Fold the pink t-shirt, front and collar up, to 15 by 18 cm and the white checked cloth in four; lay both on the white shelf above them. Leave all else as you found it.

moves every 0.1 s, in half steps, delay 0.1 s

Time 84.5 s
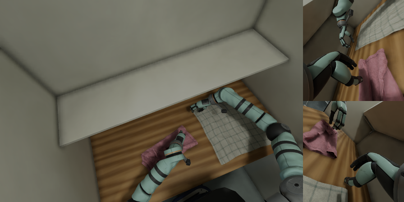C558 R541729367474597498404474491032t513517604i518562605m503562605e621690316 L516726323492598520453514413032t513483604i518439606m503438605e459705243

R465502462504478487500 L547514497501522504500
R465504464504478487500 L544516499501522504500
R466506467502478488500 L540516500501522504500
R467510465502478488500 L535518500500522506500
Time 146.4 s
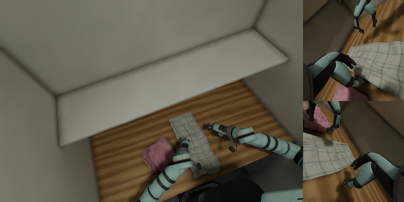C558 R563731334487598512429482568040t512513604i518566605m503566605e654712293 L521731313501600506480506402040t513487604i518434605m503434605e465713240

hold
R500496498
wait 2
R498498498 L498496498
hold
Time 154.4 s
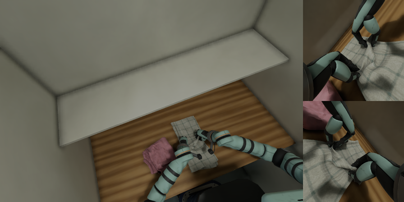C558 R544747331493600496435499576000t514538601i517549605m505547605e633718294 L522747322508600501501501400001t512470604i518460605m503453603e473718241

R504486498 L498486498
R502470500t503524486i499477489 L498468498
R502454498m499488494 L500454498502500500500
R502450496502500500500i499477488 L500450498i495525485
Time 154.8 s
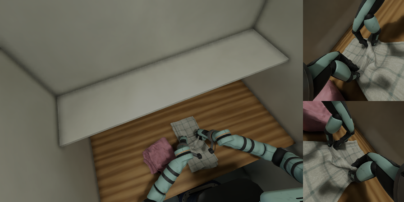C558 R545743331493600495435499576000t514538601i518548605m505547605e632718296 L522742322508600501501501400001t512469604i518459605m503453603e473718243

R502450498m499487494 L500450498
R500450498 L500450498502500500500
R500450498t504525486i499477488 L500452498
R502452500502500502500t504526485i499476488 L500452498
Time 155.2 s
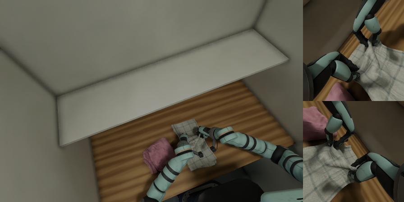C558 R545731331493600496435499576000t513537601i517548605m501545605e630716298 L522731322508600502501502400001t512470604i518459605m503453603e473716246

R502456500 L500456498
R502468498m504488494 L500468498
R502478498 L500478498502500500500
R502488498i499475487 L500488498
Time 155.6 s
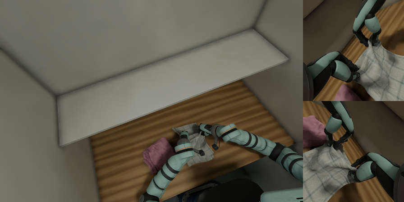C558 R545724331492600497435497576000t513537602i517548606m502545605e628714301 L522724322508600502501502400001t512470604i518459605m503453603e473715249

R500494498m501488493
hold
hold
hold
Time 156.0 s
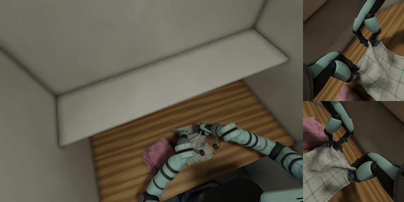C558 R545723331492600497435497576000t515537602i518548606m505545606e628714301 L522723322508600503501503400001t512470604i518459605m503453603e473715249

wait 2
R502494498 L500492498
R502484498e500484500 L500482498e496482502
R502470498e502468498 L500470498e498468498
R502460498e502456496 L500460496e501456494
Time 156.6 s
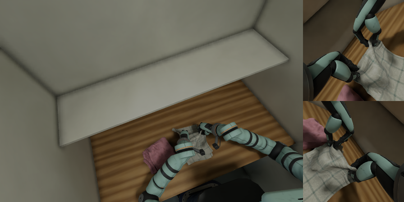C558 R545719331492600497435497576000t515537602i518548606m505545606e628711301 L522719322508600503501503400001t512470604i518459605m503453603e473711250

R502452496e500452496 L502452496e502452496
R500444496e498448500 L502444498e502450500
R500450498e500450498 L500452498e502452498
R500456500e502454496 L500456498e500454496
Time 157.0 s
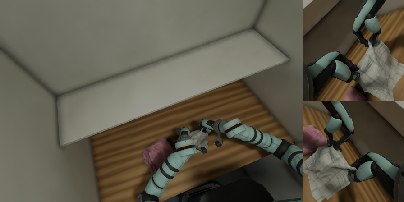C558 R545708331492600497435497576000t515537602i518548606m505545606e628700300 L522708322508600503501503400001t512470604i518459605m503453603e473701249

R502460500e503456494 L500460498e501456494
R502460498e503456494 L500460498e501456494
R500460498e502454496 L500458498e501456494
R500458498e502454496 L500458498e500456496
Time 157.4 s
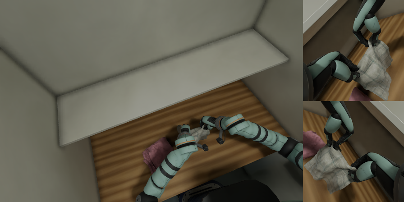C558 R545700331492600497435497576000t515537602i518548606m505545606e628690299 L522700322508600503501503400001t512470604i518459605m503453603e474691248

R502458498e502456496 L500460498e500456496
R502458498e502456498 L500458498e502458496
R502460498e502456498 L500458498e502458496
R502460498e502458496 L500460498e500458496
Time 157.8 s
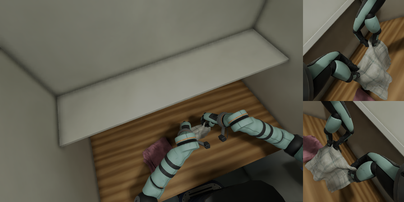C558 R545691331492600497435497576000t515537602i518548606m505545606e629680299 L522691322508600503501503400001t512470604i518459605m503453603e474681247

R502460498e500458498 L500460498e500458498
R500460498e500458500 L500462498e500460498
R500464498e500460498 L500464498e500462498
R502472498e502464496 L500470498e501464494
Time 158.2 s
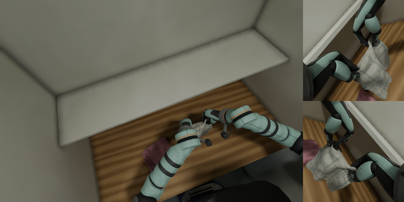C558 R545683331492600497435497576000t515537602i518548606m505545606e629671298 L522683322508600503501503400001t512470604i518459605m503453603e474672247

R502482498e502474496 L502482498e501476494
Le500490496
hold
hold
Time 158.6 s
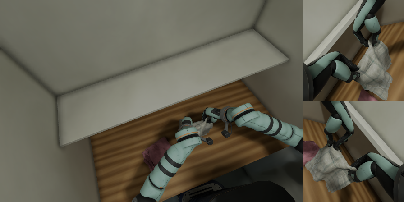C558 R545681331492600497435497576000t515537602i518548606m505545606e630667298 L522681322508600503501503400001t512470604i518459605m503453603e474669246

hold
hold
hold
hold
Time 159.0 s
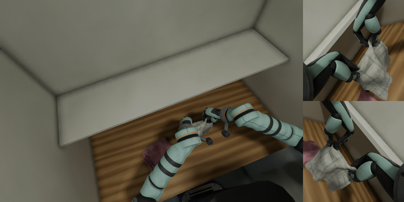C558 R545681331492600497435497576000t515537602i518548606m505545606e630668298 L522681322508600503501503400001t512470604i518459605m503453603e474669246

hold
hold
hold
hold
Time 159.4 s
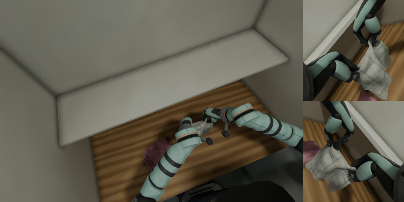C558 R545681331492600497435497576000t515537602i518548606m505545606e629668298 L522681322508600503501503400001t512469604i518459605m503453603e474669246

hold
hold
hold
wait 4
R502484498502502502500 L500484498502500500500
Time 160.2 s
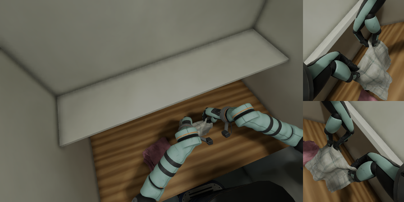C558 R545681331492600497435497576000t515537602i518548606m505545606e629668298 L522681322508600503501503400001t512469604i518459605m503453603e474669246

R506470501504502502500 L502470498504500500500
R510454503506500505500 L508454501508500501500
R514440503509500507500 L512442503512498499500
R517436506509502509500 L514438505512498499500
